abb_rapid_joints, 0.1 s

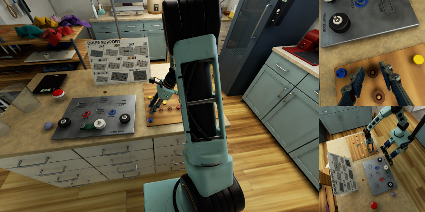R joints -11 33 -19 109 50 54 49, 495 91 40, 1 47 -88, 100 -2 0, 42. Torso joints 336. Base. Camera -2 123 611, 66 -10 -74, -15 -99 0
MoveAbsJ [-10.6,33.4,-19.4,109.3,50.0,54.3,49.1], vmax, fine, tool0;
g_MoveTo 41.6;
Set_torso [336.3];
Set_base [0.0,0.0,0.0];

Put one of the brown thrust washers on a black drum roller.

g_MoveTo 22.6;
